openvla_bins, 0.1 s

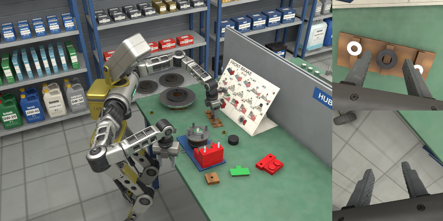R 4 242 1416, 5 81 58, 98 6 -18, 46. L 288 21 1871, 18 79 59, 21 55 -80, 52. Base. Camera 1149, -5 -81 -58

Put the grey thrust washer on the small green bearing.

128 128 128 128 128 128 106 128 130 129 128 128 128 120 128 128 128
